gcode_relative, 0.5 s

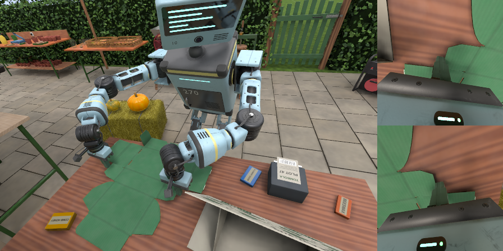R 629 -286 21, 0 0 -100, 1 -100 0, 0. L 627 106 19, -1 0 -100, 1 -100 0, 0. Base. Camera 941 347 657, -70 -37 -62, -41 91 -9

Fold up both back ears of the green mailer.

T1 G91 G1 X-0.4 Y0.1 Z18.2
T2 G91 G1 X-0.7 Y0.3 Z18.5 A0.0 B0.0 C0.0 S0.1
